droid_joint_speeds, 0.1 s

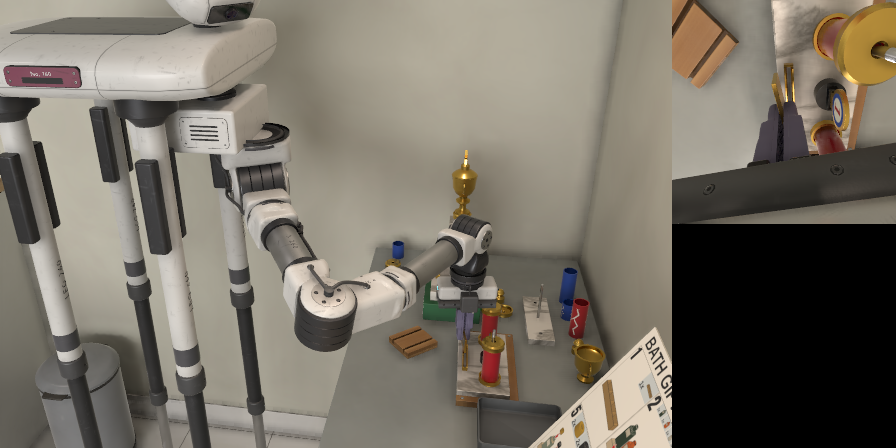R joints 62 76 -95 121 -104 93 -41, 651 -5 87, 0 0 -100, 99 17 0, 3. Torso joints 667. Base. Camera 625 -1096 856, -19 88 -44, 98 20 -3

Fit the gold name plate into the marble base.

[-0.01, -0.07, -0.02, -0.10, -0.04, 0.00, 0.51, 1.00, 0.000, 0.000, 0.000, 0.00]
